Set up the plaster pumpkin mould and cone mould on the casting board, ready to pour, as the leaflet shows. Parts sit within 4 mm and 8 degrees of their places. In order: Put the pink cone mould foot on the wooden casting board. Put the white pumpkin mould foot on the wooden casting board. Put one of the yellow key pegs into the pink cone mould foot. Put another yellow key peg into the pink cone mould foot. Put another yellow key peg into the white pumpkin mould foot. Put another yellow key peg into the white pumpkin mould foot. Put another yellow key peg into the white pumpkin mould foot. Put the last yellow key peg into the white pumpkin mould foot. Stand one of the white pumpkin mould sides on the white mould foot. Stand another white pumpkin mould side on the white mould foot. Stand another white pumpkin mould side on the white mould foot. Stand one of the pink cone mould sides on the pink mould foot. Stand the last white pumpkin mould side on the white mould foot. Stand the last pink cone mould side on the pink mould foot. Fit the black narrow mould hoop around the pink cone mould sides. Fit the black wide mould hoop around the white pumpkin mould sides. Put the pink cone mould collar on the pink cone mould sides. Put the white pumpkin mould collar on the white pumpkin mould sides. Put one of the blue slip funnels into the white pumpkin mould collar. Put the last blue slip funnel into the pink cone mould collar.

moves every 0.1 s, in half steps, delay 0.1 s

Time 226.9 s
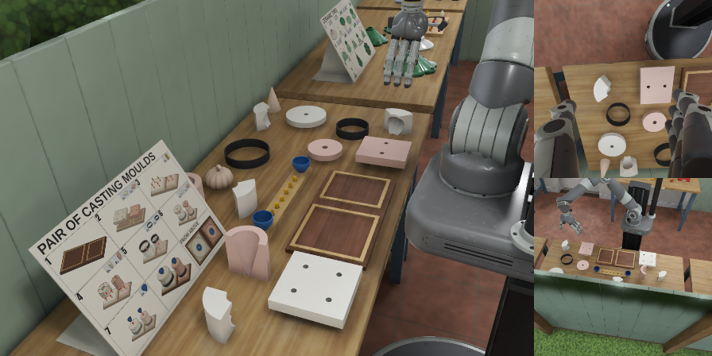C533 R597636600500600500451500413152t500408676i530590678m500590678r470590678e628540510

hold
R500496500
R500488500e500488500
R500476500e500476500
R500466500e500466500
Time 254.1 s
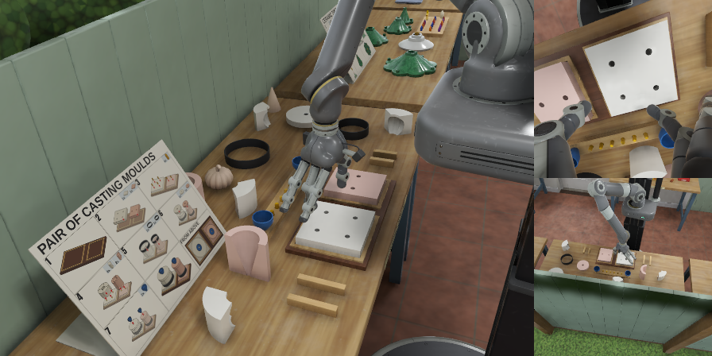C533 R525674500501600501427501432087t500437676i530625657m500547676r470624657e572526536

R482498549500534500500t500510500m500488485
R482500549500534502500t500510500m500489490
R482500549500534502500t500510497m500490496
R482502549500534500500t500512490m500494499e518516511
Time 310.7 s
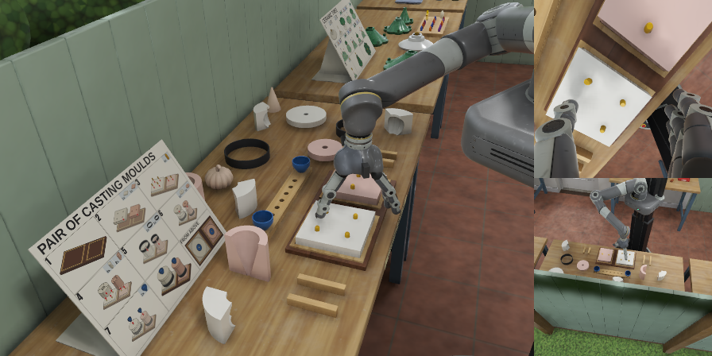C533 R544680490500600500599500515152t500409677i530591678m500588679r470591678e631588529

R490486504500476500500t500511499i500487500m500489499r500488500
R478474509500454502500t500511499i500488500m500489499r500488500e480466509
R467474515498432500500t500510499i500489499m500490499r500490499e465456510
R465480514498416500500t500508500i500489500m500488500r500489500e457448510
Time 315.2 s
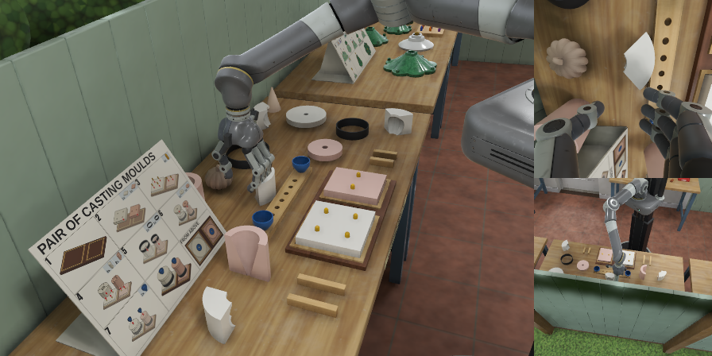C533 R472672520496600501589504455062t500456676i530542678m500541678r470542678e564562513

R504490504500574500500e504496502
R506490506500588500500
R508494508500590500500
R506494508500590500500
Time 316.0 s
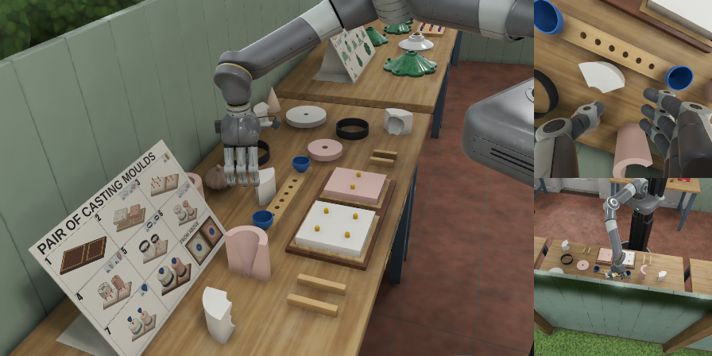C533 R475670523501600504477504403062t500456676i530542678m500541678r470542678e564560513

R508498506500592500500e504506502
R508498506500592500500
R508500508500590500500
R506498508500590500500
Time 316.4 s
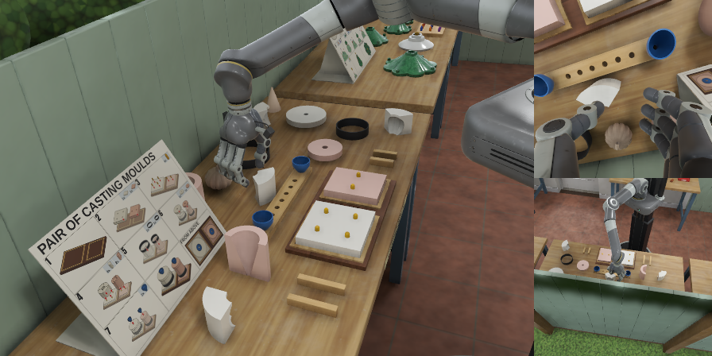C533 R477670524503600503420504441062t500456676i530542678m500541678r470542678e564560513

R508498506500590500500e504506504
R508498508500590500500e510508506
R508500508498592500500e510510506
R508500508498592500500
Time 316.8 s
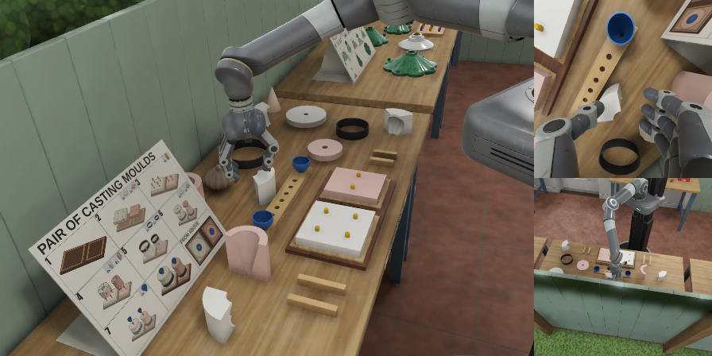C533 R478669526504600500400504507062t500456676i530542678m500541678r470542678e566562514

R508500508500590500500
R508500508502590500500
R508500508500592502500
R508500506500592502500
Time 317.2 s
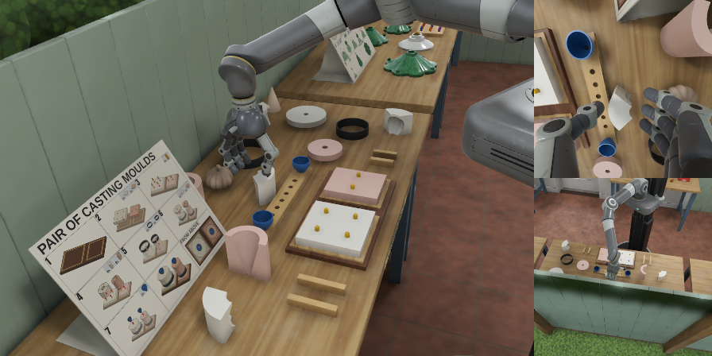C533 R479669527503600498423504563062t500456676i530542678m500541678r470542678e567561515

R510500506500590500500e519508513
R510500506500590500500e521514515
R508502508500590500500
R508500508500590500500
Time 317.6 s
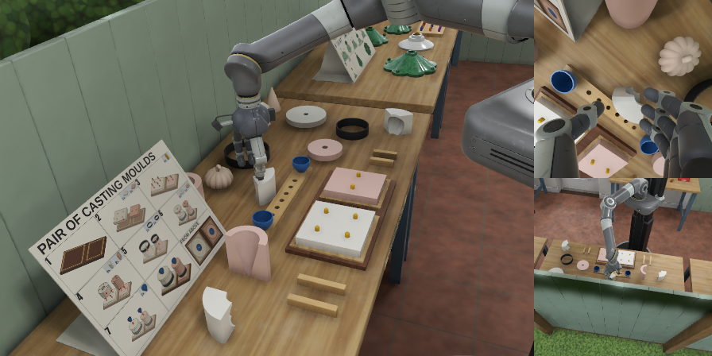C533 R481670529501600497482503598062t500456676i530542678m500541678r470542678e571563517

R508500506500592500500e520502511
R508500506500592502500
R508502508500592502500
R508502506500590500500
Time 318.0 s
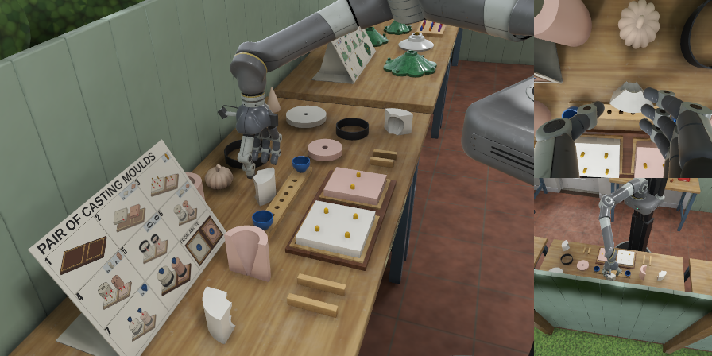C533 R483670531498600497558504582062t500456676i530542678m500541678r470542678e575562520

R506502504500590500500e510502506
R508502506500592500500
R510502508500592500500
R508502506500592500500
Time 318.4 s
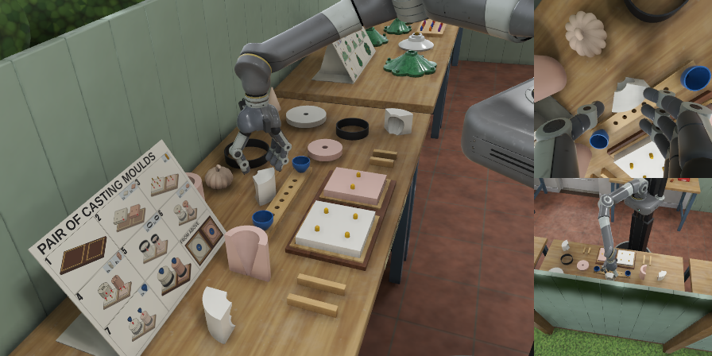C533 R485670532497600499597503525062t500456676i530542678m500541678r470542678e577562521

R506504504500586500500
R504504504500560500500e506512504
R502506500500532500500
R502506498500520500500
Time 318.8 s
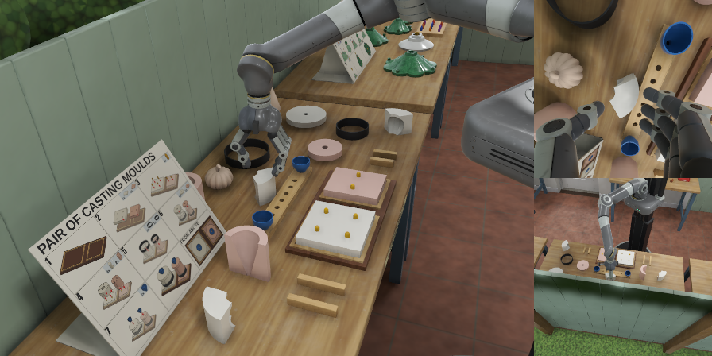C533 R486671533497600501598503478062t500456676i530542678m500541678r470542678e578563522

R500502500500518500500
R502502502500520500500e550664506
R506504508500524500500e540652494
R506504510502526500500e523616483
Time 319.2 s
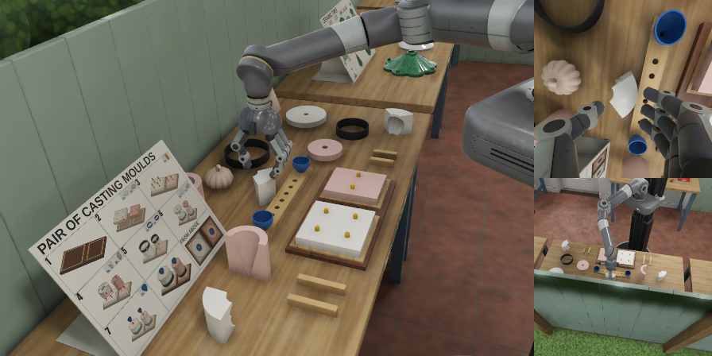C533 R486671533497600500593503464062t500456676i530542678m500541678r470542678e585585522

R504506504502520500500e509570484
R500502500
hold
hold
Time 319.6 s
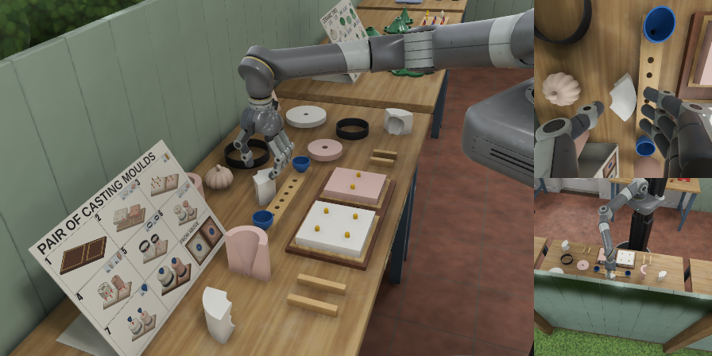C533 R486672534497600501590504456062t500456676i530542678m500541678r470542678e586594520

hold
hold
hold
hold
hold
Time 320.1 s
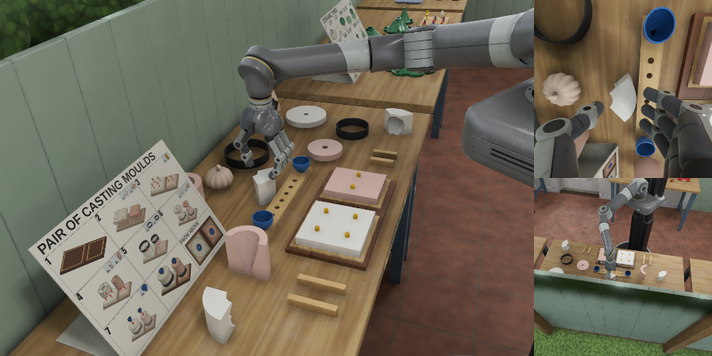C533 R486672534497600502590504456062t500456676i530542678m500541678r470542678e586594520

hold
R500512500500502498500
R500522500
R500530500
R500530502e498522490
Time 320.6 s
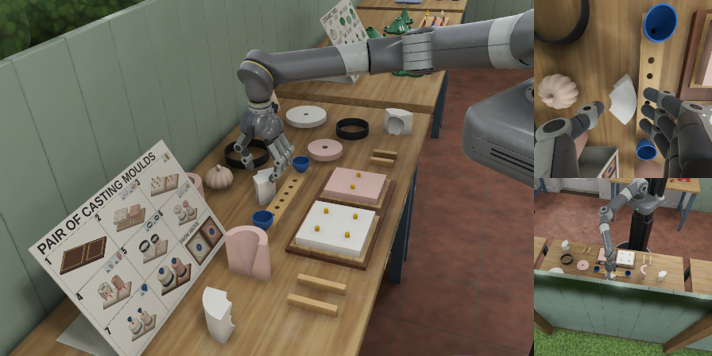C533 R486676534498600502590503456062t500456676i530542678m500541678r470542678e585595519

R500524500
R500516500
hold
hold
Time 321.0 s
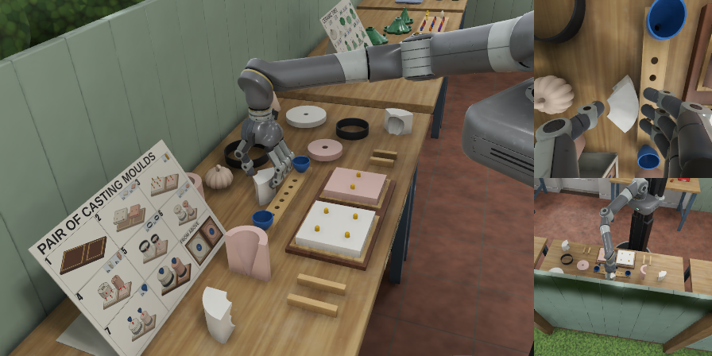C533 R486680534498600502590503456062t500456676i530542678m500541678r470542678e584598518

hold
R500500500
Rt500504500i500496500m500496500r500496500
Rt500512500i500488500m500488500r500488500
Rt500512500r500488500
Rt500501500i500499500m500500501r500499500
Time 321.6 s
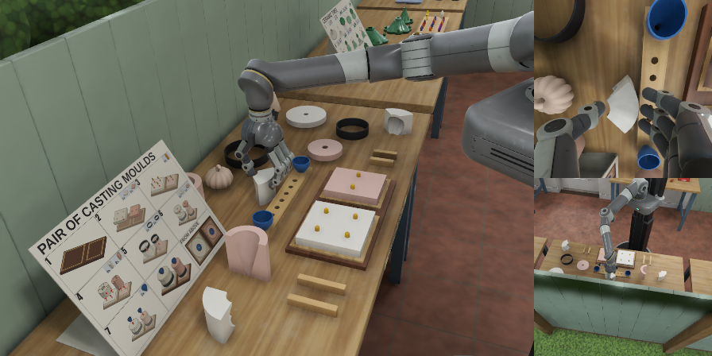C533 R486680534498600502590503456054t500460676i530537678m500537678r470537678e584598518

Rt500501499i500502500m500501500r500502500
Rt500506498i500500499m500498499r500500499
Rt500515496i500492498m500490498r500492498
hold
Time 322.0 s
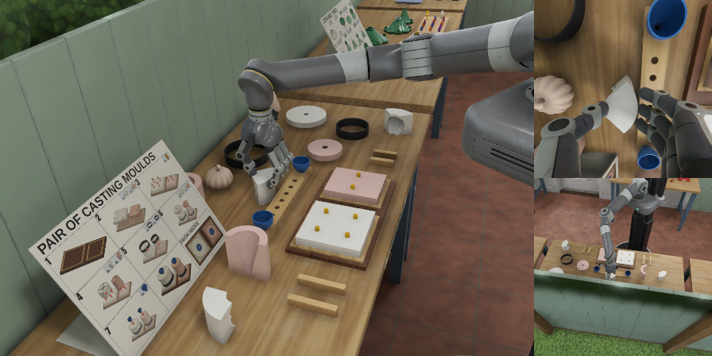C533 R486680534498600502590503456046t500466675i530533677m500535678r470533678e584598518

Rm500490498r500494499
Ri500496500m500488498
hold
Rt500511498
hold
R500496500500498500500
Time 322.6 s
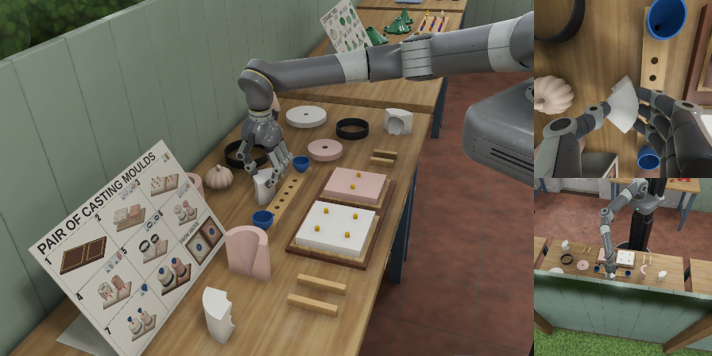C533 R486680534498600502590503456043t500468675i530529677m500534678r470529677e584598518

R502482498500488500500
R504466496500474502500
R508460492500458502500
R511462488500444500500e513472517
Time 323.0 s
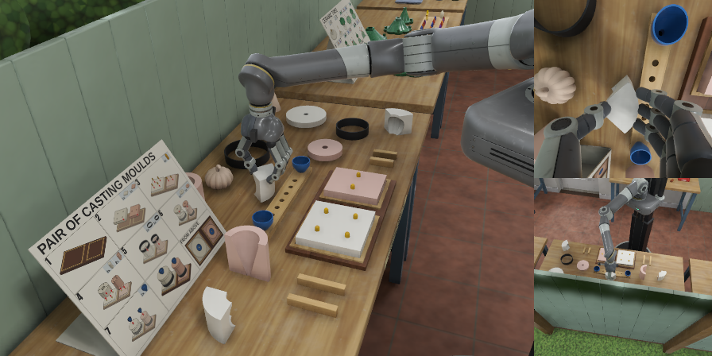C533 R487675533496600501596504474043t500468675i530529677m500534679r470529677e587594520

R513470485498438498500e513478513
R515474483498438498500
R517478481500438500500
R517480481500438500500
